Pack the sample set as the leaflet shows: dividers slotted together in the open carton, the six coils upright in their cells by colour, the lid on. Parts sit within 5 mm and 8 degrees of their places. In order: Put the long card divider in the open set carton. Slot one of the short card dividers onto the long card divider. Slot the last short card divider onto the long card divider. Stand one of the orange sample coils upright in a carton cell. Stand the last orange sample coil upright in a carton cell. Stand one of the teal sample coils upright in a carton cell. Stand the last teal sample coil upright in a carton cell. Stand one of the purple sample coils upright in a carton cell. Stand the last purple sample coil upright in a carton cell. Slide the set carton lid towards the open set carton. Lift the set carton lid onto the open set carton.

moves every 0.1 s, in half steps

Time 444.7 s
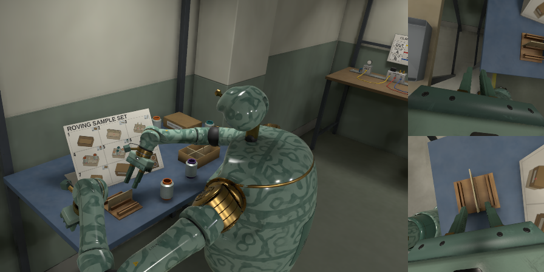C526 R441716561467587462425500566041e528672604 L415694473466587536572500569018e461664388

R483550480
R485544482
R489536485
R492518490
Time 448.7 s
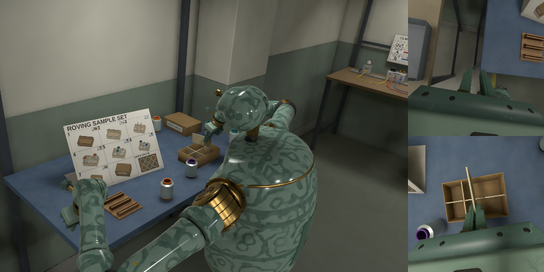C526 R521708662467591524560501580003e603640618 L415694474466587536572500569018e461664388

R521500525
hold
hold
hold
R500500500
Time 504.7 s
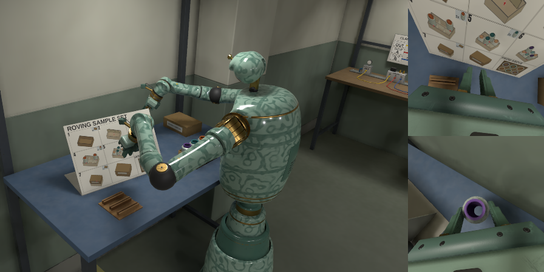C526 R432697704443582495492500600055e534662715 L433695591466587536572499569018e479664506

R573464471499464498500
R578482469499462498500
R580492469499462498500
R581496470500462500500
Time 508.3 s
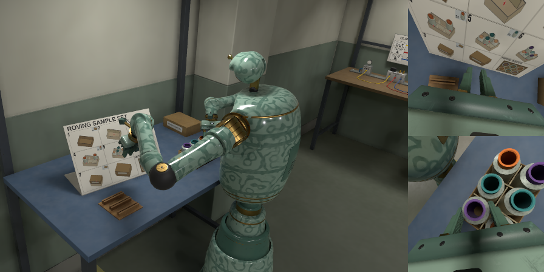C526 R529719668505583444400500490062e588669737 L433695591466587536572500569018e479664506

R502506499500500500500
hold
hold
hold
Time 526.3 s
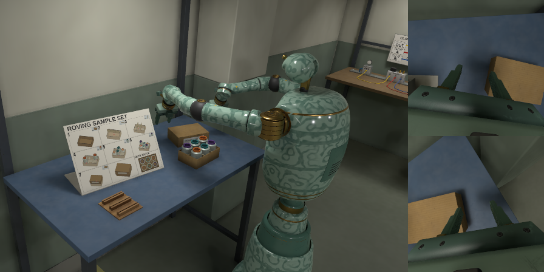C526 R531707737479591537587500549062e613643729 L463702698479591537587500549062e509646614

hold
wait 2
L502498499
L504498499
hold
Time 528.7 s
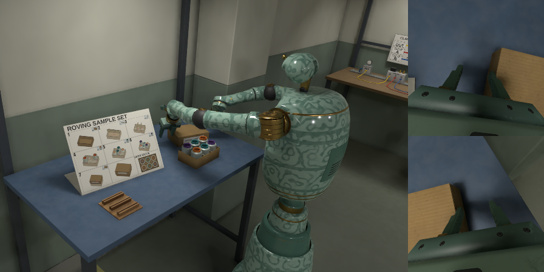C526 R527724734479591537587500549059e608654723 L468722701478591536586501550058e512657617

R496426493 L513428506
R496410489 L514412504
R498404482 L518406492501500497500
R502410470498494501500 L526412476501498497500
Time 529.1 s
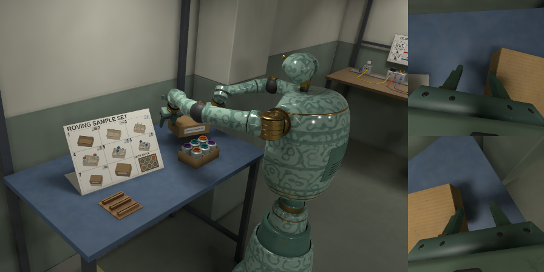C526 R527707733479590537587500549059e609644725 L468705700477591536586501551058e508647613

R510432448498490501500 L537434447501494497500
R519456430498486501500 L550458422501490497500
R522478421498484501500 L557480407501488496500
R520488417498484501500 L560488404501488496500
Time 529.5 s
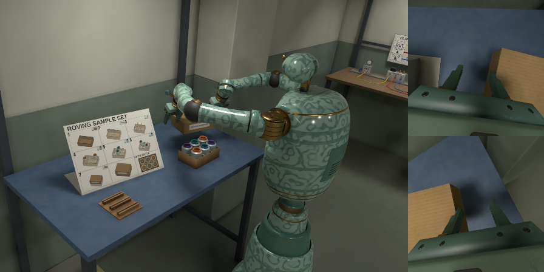C526 R531697724477591536583499555059e612636727 L474695687475590535583502556058e502640594

R520494415500482500500 L560496402501488496500
R522496414501482502500 L560498402501488496500
R521498413499484503500 L561500401499488496500
R519498413499484503500 L562500403499488496500
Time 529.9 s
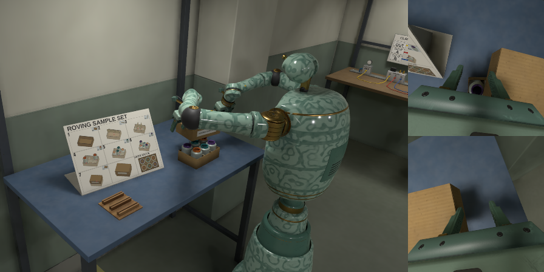C526 R537697705473591533576499565058e612634727 L485695662471590532575501566057e500639572

R519500413499482503500 L562502403499488496500
R519502413499482503500 L562504403499488496500
R519504413499482503500 L561506405499488496500
R516506416499484503500 L556508411501488496500
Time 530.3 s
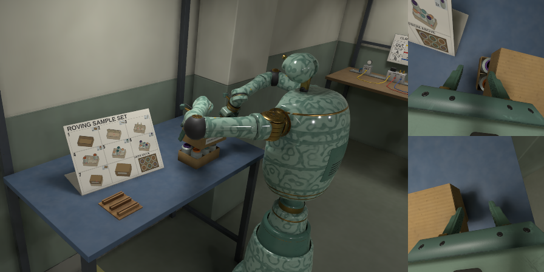C526 R542698689470591529569499573058e609634724 L495695640467590529568501573057e504640553

R512506430499486503500 L550508428501490496500
R507504445499488503500 L538504451499494496500
R502500468 L526502478
hold
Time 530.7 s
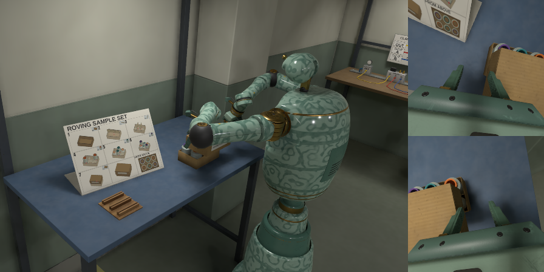C526 R545699680468591527564499577057e605634721 L501697628466590527563501578056e509641542

R494496489499498503500
hold
R492496490 L507498508
R482496502 L498500518
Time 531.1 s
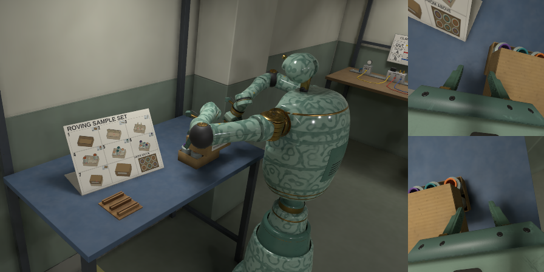C526 R545699679469591527564499577057e605634721 L501697628466590526563501578056e509641542

R471498514 L487502530e487492523
R463498523501498504500 L477502539503502497500e485492530
R460498524 L474500543e484494535
R458498525 L474504543
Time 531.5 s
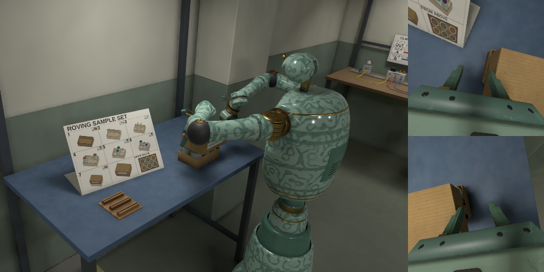C526 R539699685469591528564498577057e606635721 L495698634466590526563500578057e507640547

R462504524 L478508541
R473522513497498503500 L489520531499504498500
R486538503494496502500 L501530521497504497500
R492542496494496502500 L507534515497502497500
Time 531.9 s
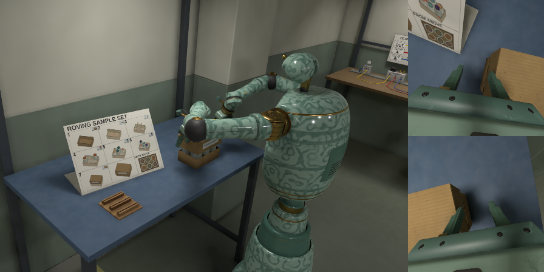C526 R534703690469591527564499577057e606639722 L491701638467591525563501578057e504641553

R494534494494498502500 L510528509497502497500
R494522489 L511520507
R495512487 L510512505
R495508485 L510510503
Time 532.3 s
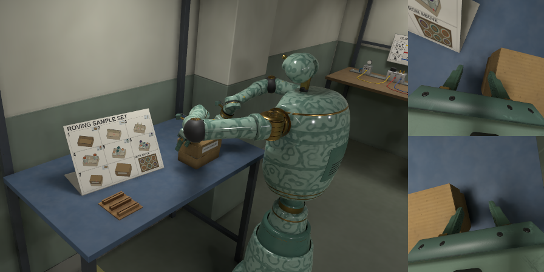C526 R534710691469592524564501577058e606644722 L491707639467592523563503578057e504643555

R495508485 L510510503
R495510487 L508512506
R496516489501498502500 L509516508504502499500
R498522488505498503500 L511520507506504500500
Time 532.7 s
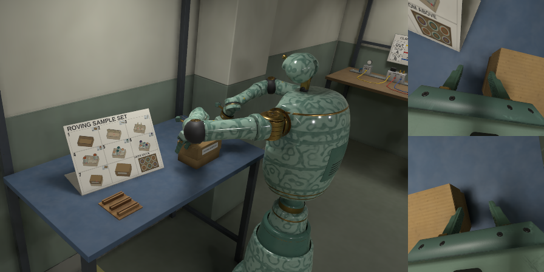C526 R534712690469592524564501577058e606645722 L491710638468592523563503578057e504644555

R495514487506496504500 L510520505509504501500
R495510487505496503500 L510518505
R496510489503498503500 L511516507
R494506489 L509510508504502499500
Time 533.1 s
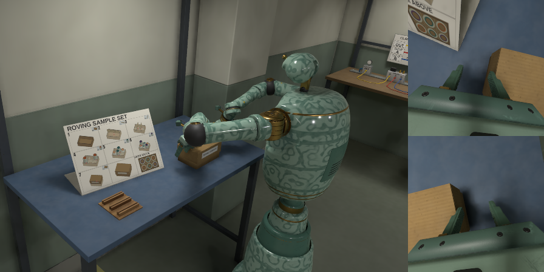C526 R534716690468590529564498577058e604646721 L491714638466590527563501578057e504646554

hold
hold
R502498499 L501502497
R510494509 L494496487
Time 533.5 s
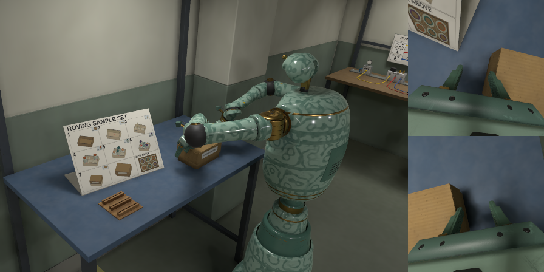C526 R535716690467590528564499577061e605647721 L491715638467590528563499578060e505647552

R515468514 L490472482
R517440518 L485440482
R516420516 L488420483
R515414514 L489414485
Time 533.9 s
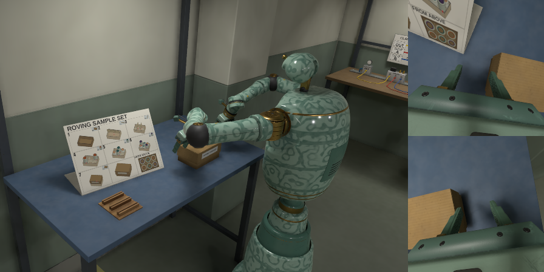C526 R537705694466590528563500578062e609640725 L488704634467590528564499577062e507643547

R512426511 L490426489
R507448508 L493448492e504478488
R504472505 L496472495
hold
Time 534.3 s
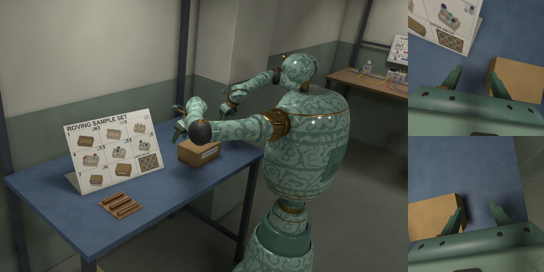C526 R539694695467590528563499578062e612633727 L487693632467590528564499577062e508639544

hold
hold
hold
hold
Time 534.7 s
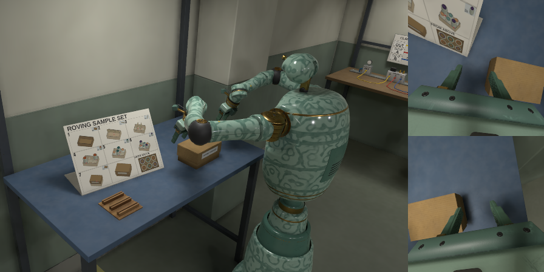C526 R539694696467590528563499577062e612632727 L486693632467590528564499577062e508639545

hold
hold
hold
hold
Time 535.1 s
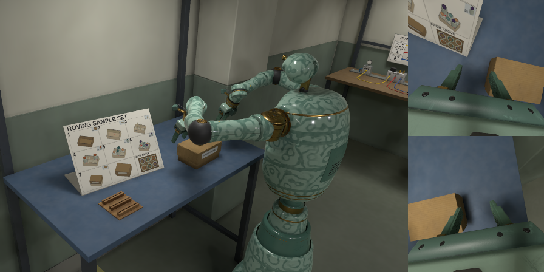C526 R539694696467590528563499577062e612632727 L486693632467590528564499577062e508639545

done
